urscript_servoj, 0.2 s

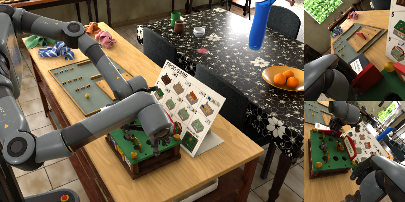R joints 19 64 1 89 93 -84 -50, 554 -434 281, 0 0 -100, 54 84 0, 33, tips 16 22 123, 26 71 124, 6 71 124, -13 40 67. L joints 84 0 -99 52 92 -103 171, 546 -26 146, -3 2 -100, 22 -97 -3, 9, tips 17 -33 124, 25 -59 124, 6 -58 125, -13 -42 56. Torso joints 768. Base. Camera 326 -1125 983, 23 78 -58, 96 -29 -1
servoj([0.3249, 1.1087, 0.0117, 1.5472, 1.6236, -1.4687, -0.8733]) # right
rq_move(167) # right
set_thumb([0.016, 0.022, 0.123]) # right
set_index([0.026, 0.071, 0.124]) # right
set_middle([0.006, 0.071, 0.124]) # right
set_ring([-0.013, 0.040, 0.067]) # right
servoj([1.4702, 0.0015, -1.7272, 0.9123, 1.6000, -1.8015, 2.9812]) # left
rq_move(232) # left
set_thumb([0.017, -0.033, 0.124]) # left
set_index([0.025, -0.059, 0.124]) # left
set_middle([0.006, -0.058, 0.125]) # left
set_ring([-0.013, -0.042, 0.056]) # left
set_torso([0.768])
set_base([0.000, 0.000, 0.0000])

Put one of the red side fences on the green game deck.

servoj([0.3331, 1.1131, 0.0142, 1.5468, 1.6283, -1.4791, -0.8671]) # right
set_index([0.026, 0.072, 0.124]) # right
set_ring([-0.013, 0.040, 0.066]) # right
servoj([1.5199, 0.0386, -1.7281, 0.9743, 1.6459, -1.8126, 3.0006]) # left
rq_move(217) # left
set_thumb([0.017, -0.029, 0.124]) # left
set_index([0.025, -0.063, 0.124]) # left
set_middle([0.006, -0.063, 0.125]) # left
set_ring([-0.014, -0.041, 0.058]) # left
set_base([0.000, 0.000, -0.0002])
